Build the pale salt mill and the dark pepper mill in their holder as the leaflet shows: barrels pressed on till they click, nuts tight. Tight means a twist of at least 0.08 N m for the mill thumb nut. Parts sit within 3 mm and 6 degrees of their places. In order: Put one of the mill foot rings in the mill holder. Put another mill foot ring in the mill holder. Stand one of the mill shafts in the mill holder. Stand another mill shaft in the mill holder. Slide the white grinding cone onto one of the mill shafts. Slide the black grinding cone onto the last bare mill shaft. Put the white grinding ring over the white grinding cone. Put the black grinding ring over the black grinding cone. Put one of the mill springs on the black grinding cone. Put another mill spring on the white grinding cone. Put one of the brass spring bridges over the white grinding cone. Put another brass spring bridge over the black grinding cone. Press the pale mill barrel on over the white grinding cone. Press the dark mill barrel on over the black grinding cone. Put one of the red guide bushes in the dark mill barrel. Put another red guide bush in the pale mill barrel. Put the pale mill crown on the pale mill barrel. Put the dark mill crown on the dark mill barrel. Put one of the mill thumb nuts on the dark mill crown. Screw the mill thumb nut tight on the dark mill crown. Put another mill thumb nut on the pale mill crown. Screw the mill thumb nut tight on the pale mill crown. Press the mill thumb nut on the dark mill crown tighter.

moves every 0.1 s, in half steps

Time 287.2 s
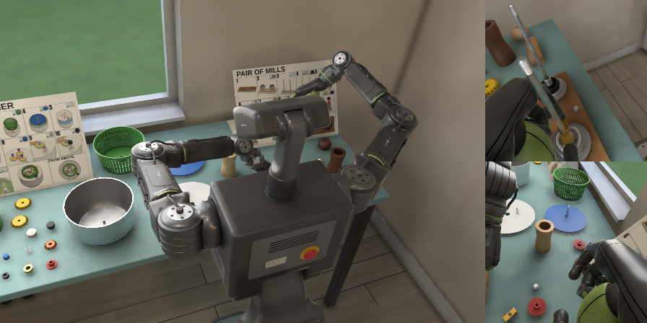C543 R567718546493591458401500516024t516520606i517574608m506544574r490540566l478539560e630689501 L548760489513592464406500465018t517477607i517432608m507455562r490457556l478458551e452707465

Lt499506500i499493500m500501505r500501504l500501504
Lt500502500i500496500m500502507l500501503
Lm500501508r500502507l501502506
Lm500501507r500501504l500501503
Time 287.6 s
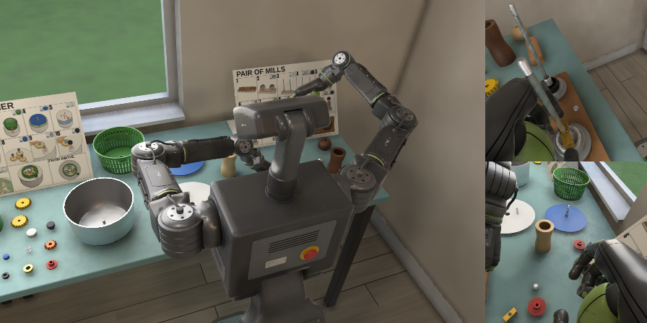C543 R567718546493591458401500516024t516520606i517574608m506544574r490540566l478539560e630689501 L548760489513592464406500465024t517480607i517427608m507456570r490459561l478460555e452707465

hold
Lm500500503r500500502l500500502
hold
Lr500500502
Ri500501500 Lr500500502l501500502
Rt500498503i499504505
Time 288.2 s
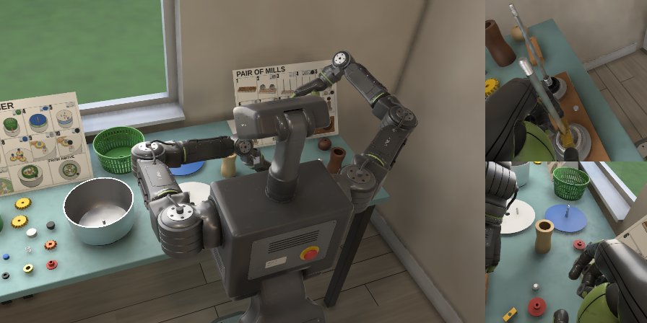C543 R567718546493591458401500516024t516520607i516574608m506544574r490540566l478539560e630689501 L548760489513592464406500465023t517480607i517427608m507456574r490459565l479461559e452707465

Rt502490513i498513514
Rt500480517i498525516 Lr500500501
Rt497473513i500528509
Rt500478505i501517502
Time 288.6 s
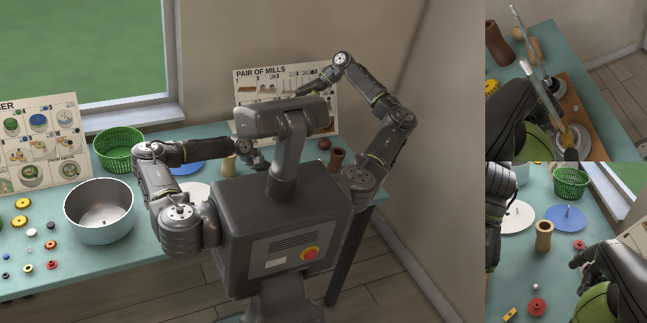C543 R567718546493591458401500516062t515496624i515603624m506544574r490540566l478539560e630689501 L548760489513592464406500465023t517480607i517427608m507456574r490459566l479461559e452707465

Rt500487500
Rt500495499i500501500
hold
hold
hold
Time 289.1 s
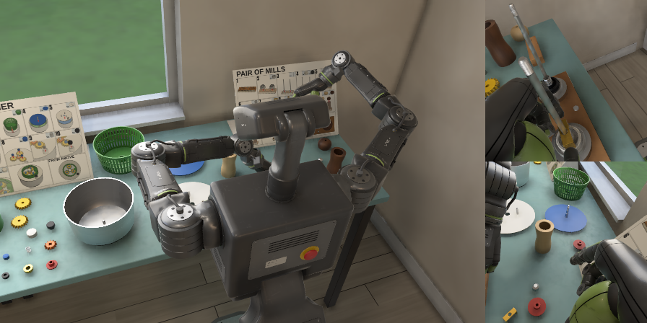C543 R567718546493591458401500516072t515488623i515606623m506544574r490540566l478539560e630689501 L548760489513592464406500465023t517480607i517427608m507456574r490459566l479461559e452707465

R497514487502504499500t500505501i500490502 L498492501
R497534474504510499500t500511501i500483502 L495486507
R500564459509518498500t500515501i500484501 L494470512
R499586444512526498500t500513500i500488500 L494454515
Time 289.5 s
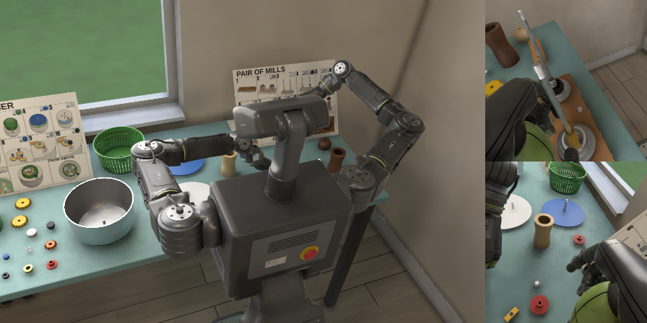C543 R567726542491592462403500523054t516498624i515591625m506544574r490540566l478539560e637692495 L547757491513592464406500465023t517480607i517427608m507456574r490459566l479461560e452706465

R497598436513530497500t499512500i500488500 L493434513
R496604434513532494500t499513500i500488500 L493414511500502500500t500501500i500499500e499454506
R495600440513530494500t500504500i500498500 L493396503e499440506
R494588448510524497500t501508500i501495500m500500498r500500499l500500499 L492388496e497438503
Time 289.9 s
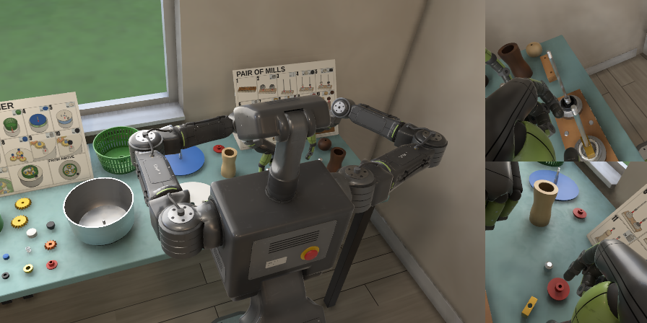C543 R567748529487595473410500544034t515512624i515579625m506544574r490540566l478539560e650695482 L546739494513592464406500466024t517480607i517426608m507456574r490459566l479461560e451696466

R495562463506516498500t500503500i500498500m501500500r500500501l501500500 L483394485e485448494
R498536478504508499500t500503500m500500501 L471410474e473452486
R498514491t500499500m500500501r500500501 L458434467
Rt500504499i500494499m500500499r500500499l500500499 L454458462
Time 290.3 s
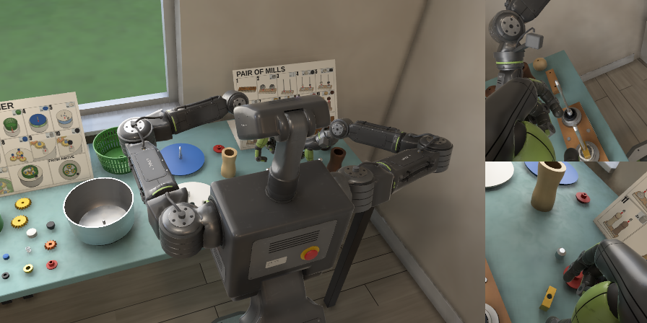C543 R566759524486596477414500551030t515515624i515577625m506544575r490540566l479539560e652696478 L540720489513593464406500466024t517481607i517426608m507456574r490459566l479461560e445686463

R499496498t500502500i500499500m500500499r500500499l499500500 L461476467
Rt500504500i500496500 L470492475
R500498497500502500500t500500501i500503500m500500501l500500501 L483500485
Ri500502500
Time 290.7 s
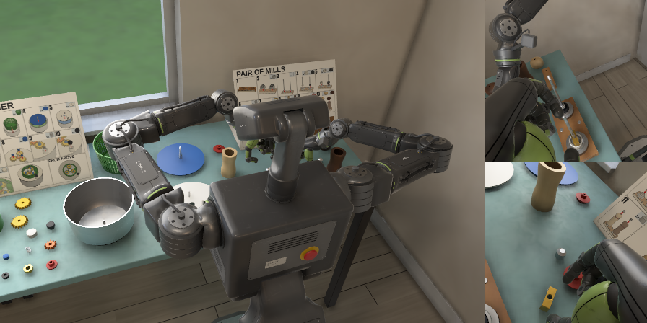C543 R566758524486596478414499552026t515518624i515574625m506543574r490540566l478539560e652696478 L534718484513593464406500466024t517481607i517426608m507456574r490459566l479461560e439685459

R499498498t500499500
R499498498
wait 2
R497498497
hold
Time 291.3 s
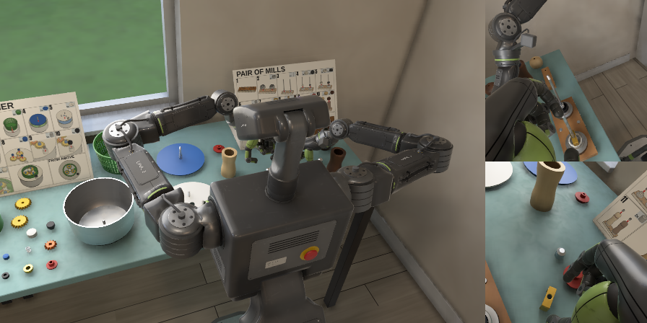C543 R566759524486596478415499552028t515517624i515576625m506544574r490540566l479539560e652696478 L534718484513592464406500466024t517481607i517426608m507456574r490459566l479461560e439685459

R497498497
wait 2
R491508495
R484520493
R485530494502498499500
